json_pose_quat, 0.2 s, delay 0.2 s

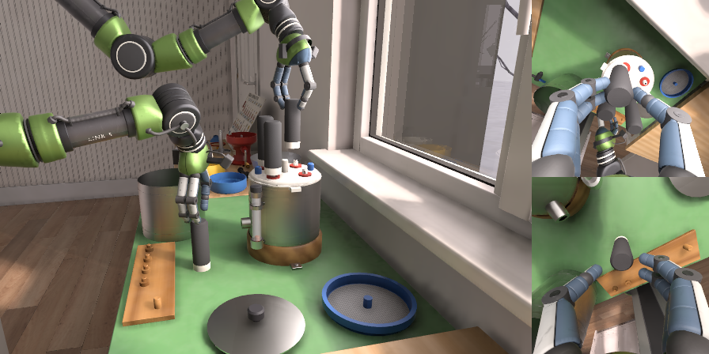R 456 -56 138, 0 0 -100, -40 -91 0, 51, tips 0 -34 145, 12 34 146, -12 33 146. L 694 50 348, 0 1 -100, 51 -86 0, 30, tips 0 24 145, 12 -22 147, -12 -24 146. Base. Camera 450 -850 452, 18 94 -29, 98 -19 -1
{"right": {"position": [0.456, -0.056, 0.138], "rotation": [0.001, -0.978, 0.207, 0.000], "gripper": 0.051, "thumb": [0.000, -0.034, 0.145], "index": [0.012, 0.034, 0.146], "middle": [-0.012, 0.033, 0.146]}, "left": {"position": [0.694, 0.050, 0.348], "rotation": [0.003, -0.964, -0.266, -0.002], "gripper": 0.030, "thumb": [0.000, 0.024, 0.145], "index": [0.012, -0.022, 0.147], "middle": [-0.012, -0.024, 0.146]}, "base": [0.000, 0.000, 0.000]}

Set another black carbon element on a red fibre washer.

{"right": {"position": [0.456, -0.055, 0.138]}, "left": {"position": [0.697, 0.034, 0.329], "rotation": [0.001, -0.964, -0.265, -0.002], "gripper": 0.015, "thumb": [0.000, 0.012, 0.141], "index": [0.012, -0.013, 0.144], "middle": [-0.012, -0.014, 0.144]}}
